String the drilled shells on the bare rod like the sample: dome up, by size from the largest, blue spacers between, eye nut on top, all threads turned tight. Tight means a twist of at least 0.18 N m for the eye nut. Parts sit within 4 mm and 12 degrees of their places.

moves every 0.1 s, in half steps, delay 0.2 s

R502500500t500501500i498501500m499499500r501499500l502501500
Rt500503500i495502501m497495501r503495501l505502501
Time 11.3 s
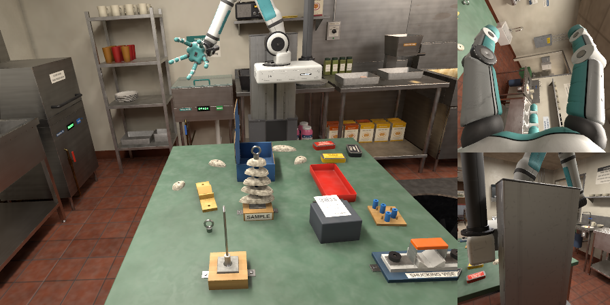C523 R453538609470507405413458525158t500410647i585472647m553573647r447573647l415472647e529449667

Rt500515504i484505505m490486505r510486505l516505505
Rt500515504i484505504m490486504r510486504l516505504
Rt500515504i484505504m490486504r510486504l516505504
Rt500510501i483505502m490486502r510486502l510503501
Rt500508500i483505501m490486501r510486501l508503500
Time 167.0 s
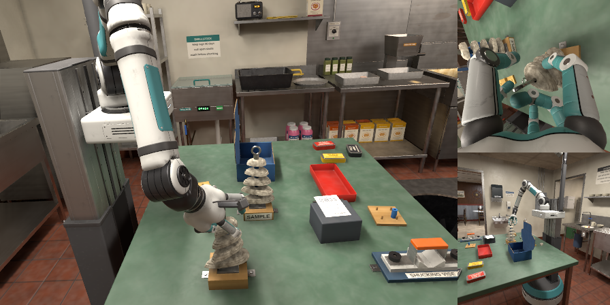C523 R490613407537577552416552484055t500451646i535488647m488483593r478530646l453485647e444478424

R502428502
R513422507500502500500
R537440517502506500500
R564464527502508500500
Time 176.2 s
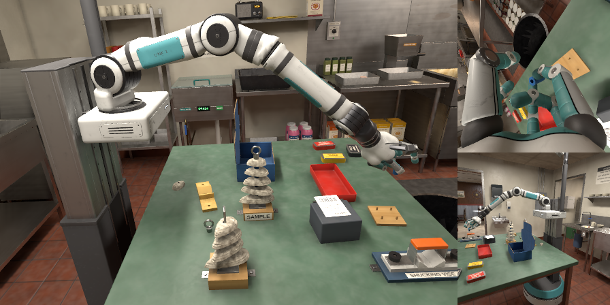C523 R618608459569569519430558541040t500451646i511494643m488483593r491510643l453485647e491508469

B442519502
B442519502
B443518502
B447517502
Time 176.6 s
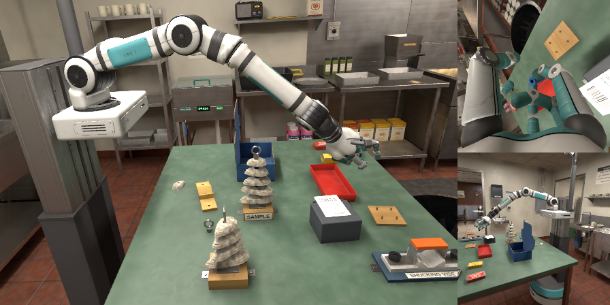C523 R598607468569569520430559541040t500451646i511494643m488483593r491510643l453485647e467508478

B454515502
B463513501
B473509501
B485505500
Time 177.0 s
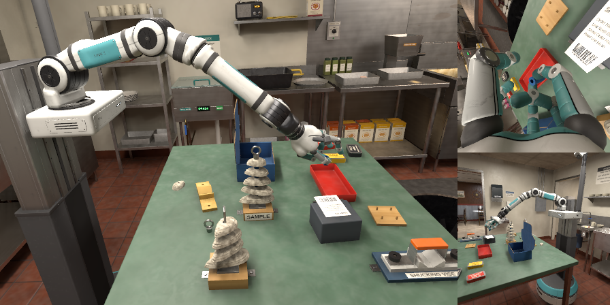C523 R571607479569569520430559540040t500451646i511494643m488483593r491510643l453485647e444509487

hold
hold
hold
hold
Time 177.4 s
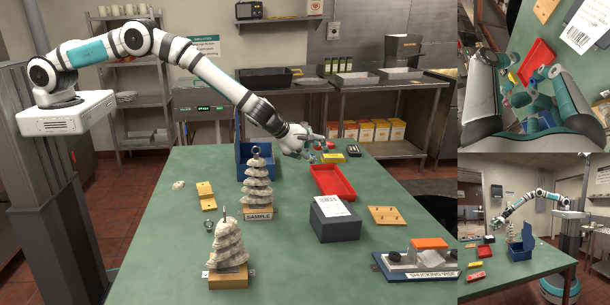C523 R563607482569569520430559540040t500451646i511494643m488483593r491510643l453485647e436509490

hold
hold
hold
hold
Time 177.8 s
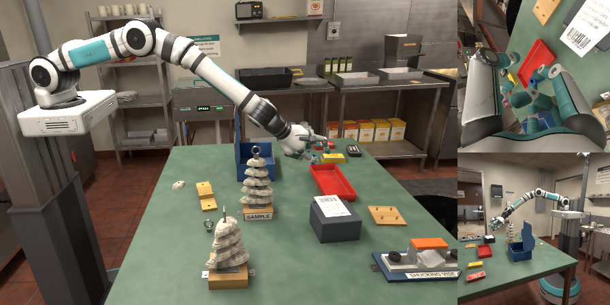C523 R564607482569569520430559540040t500451646i511494643m488483593r491510643l453485647e437508489

hold
hold
R485476489500502500500
R472454478500504500500
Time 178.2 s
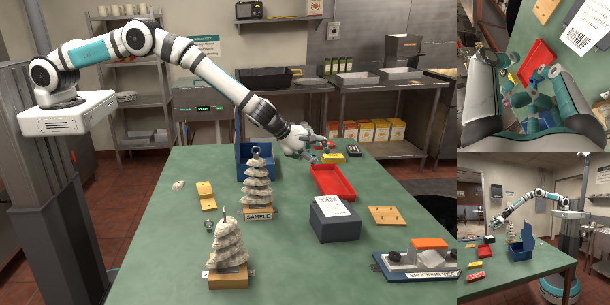C523 R564608482569569520430559540040t500451646i511494643m488483593r491510643l453485647e437508489

R455438463500506500500
R440436449500508500500
R429444437500508500500
R420462430500510500500
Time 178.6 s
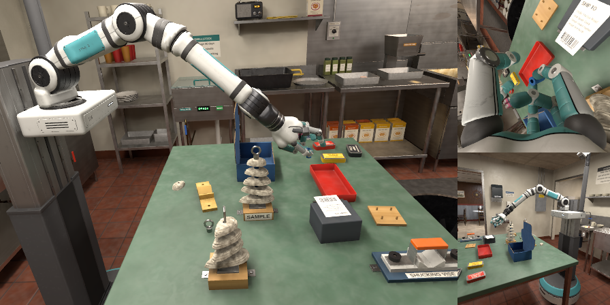C523 R557597476570569517431559543040t500451646i511494643m488483593r491510643l453485647e433498488

R414478427500512502500
R412488425500512502500
R414496425500512500500
R414500425500512500500
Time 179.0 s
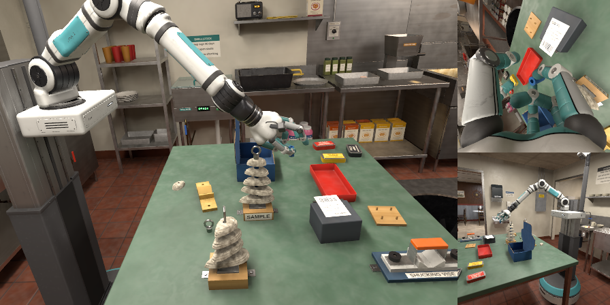C523 R541590462571569512435559548040t500451646i511494643m488483593r491510643l453485647e422483483

R412500425500512500500
R412498425500512502500
R412498425500514502500
R414498425500514500500
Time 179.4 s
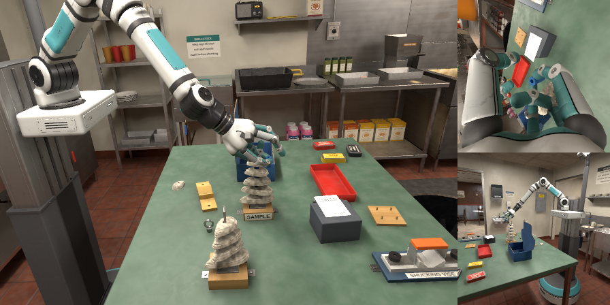C523 R522590445572569506440559554040t500451646i511494643m488483593r491510643l453485647e413475477

R414500425500512500500
R414502427500510500500
R418502430500508500500
R427502438500508502500
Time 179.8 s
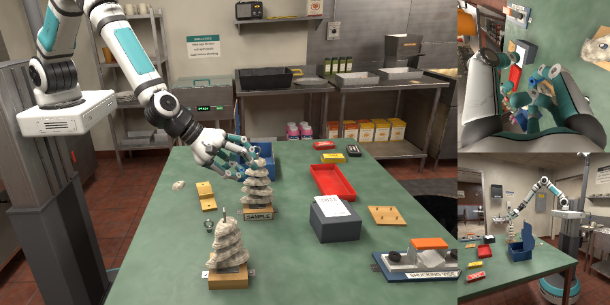C523 R500590426572569498446559560040t500451646i511494643m488483593r491510643l453485647e404470471

R444502454500506502500
R464502471
R481500485
R494498496500502500500
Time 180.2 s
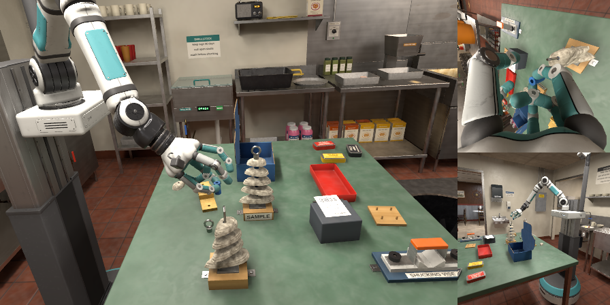C523 R486591414572569495448558563040t500451646i511494643m488483593r491510643l453485647e397469465

hold
hold
hold
hold
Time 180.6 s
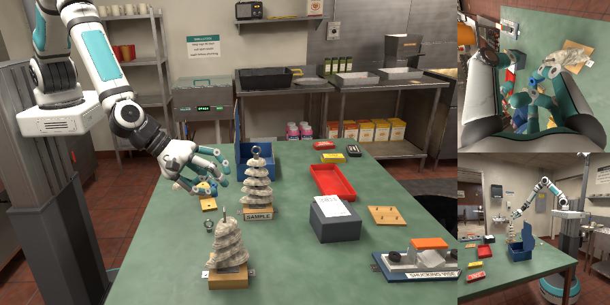C523 R485591413572570494449558563040t500451646i511494643m488483593r491510643l453485647e396469464

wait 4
R515498485
R530500470
R524512474
R513520485
R504520496
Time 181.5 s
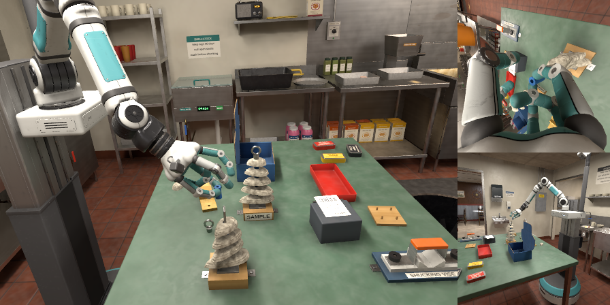C523 R487591410572569494449558563040t500451646i511494643m488483593r491510643l453485647e397472463

R498516500
hold
R498500502
hold
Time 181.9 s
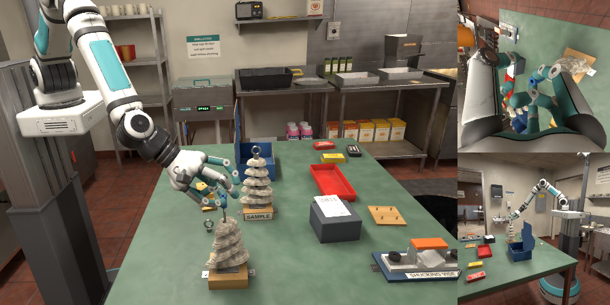C523 R490596407572570494449558563040t500451646i511494643m488483593r491510643l453485647e400475460

hold
R496498502
hold
R498500502
R498516502
R498532502
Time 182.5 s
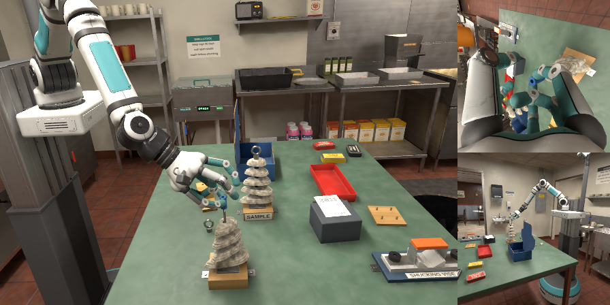C523 R490596407572570494449558563040t500451646i511494643m488483593r491510643l453485647e400476460

R498536500
R498530500
R498522502
R498516502
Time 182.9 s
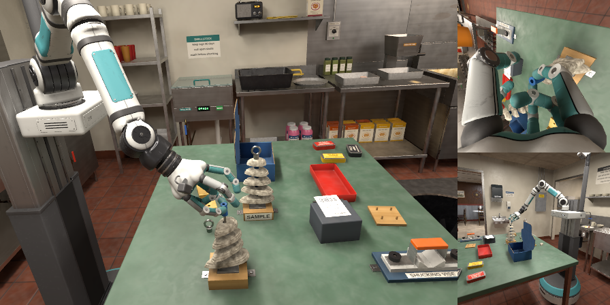C523 R491602407572570494449558563040t500451646i511494643m488483593r491510643l453485647e402479458

R498508502
hold
hold
Ri505498500r496505500
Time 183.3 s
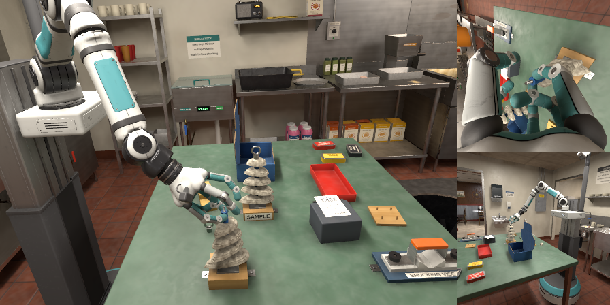C523 R491607407572570494449558563040t500451646i511494643m488483593r491510643l453485647e403482456

Ri506498500
Ri506498500r496505500
Ri506498499r496505499
Ri507499500r497507500
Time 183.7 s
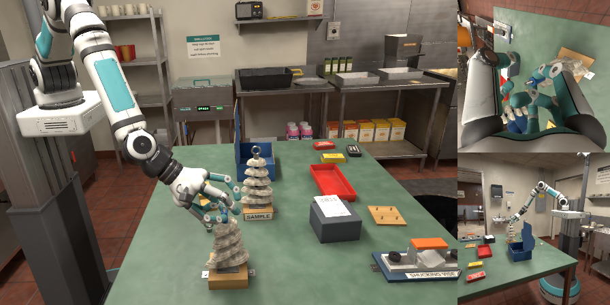C523 R491607407572570494449558563042t500451646i514494642m488483593r489512643l453485647e403482456

Ri511498503r495509503
Ri509499504r497507504
hold
Ri502500502
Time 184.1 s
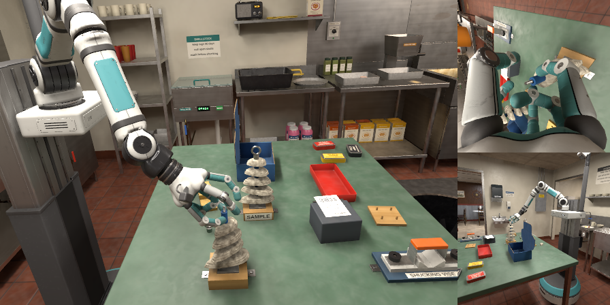C523 R491607407572570494449558563047t500451646i521492643m488483593r485519643l453485647e403482456

hold
Rr501500501
hold
R494496502
R479484508
R461472515500498500500
R451476536500494500500
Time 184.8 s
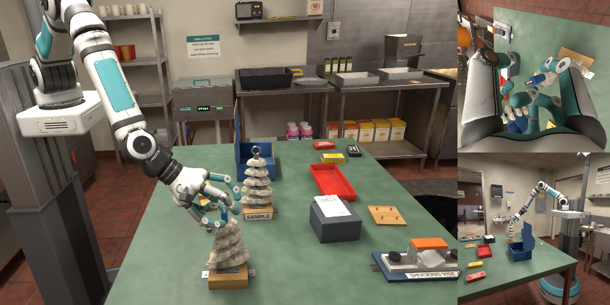C523 R490607407572570494449558563050t500451646i527491646m488483593r483523647l453485647e403482456

R450494558500490500500
R455510572500486502500
R460522579500482502500
R459530589500478502500
